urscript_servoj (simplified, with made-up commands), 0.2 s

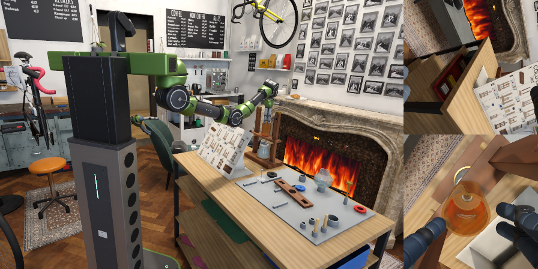R joints 36 64 58 23 -89 148, 693 -607 293, -1 -1 -100, -100 -5 1, 54, tips 0 -36 145, 12 35 147, -12 35 147. L joints 23 11 98 103 -86 86, 610 195 183, 57 -72 -40, -10 -54 84, 126, tips 0 75 145, 12 -74 147, -12 -74 147. Torso joints 577. Base. Camera -833 -670 657, 90 30 -31, 32 -95 2
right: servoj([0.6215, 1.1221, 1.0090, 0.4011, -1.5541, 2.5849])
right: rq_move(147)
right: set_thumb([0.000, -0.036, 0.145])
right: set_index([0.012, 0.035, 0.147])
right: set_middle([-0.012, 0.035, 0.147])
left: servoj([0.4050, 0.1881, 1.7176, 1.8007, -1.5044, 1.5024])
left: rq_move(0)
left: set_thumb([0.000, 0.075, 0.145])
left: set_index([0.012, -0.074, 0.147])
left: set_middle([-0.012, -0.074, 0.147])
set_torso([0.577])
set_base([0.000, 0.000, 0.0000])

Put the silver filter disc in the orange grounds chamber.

right: servoj([0.6623, 1.0437, 1.2437, 0.4316, -1.7037, 2.6185])
right: rq_move(184)
right: set_thumb([0.000, -0.024, 0.145])
right: set_index([0.012, 0.023, 0.147])
right: set_middle([-0.012, 0.023, 0.147])
left: servoj([0.4049, 0.1875, 1.7190, 1.8005, -1.5042, 1.5031])
set_base([0.000, 0.000, -0.0003])
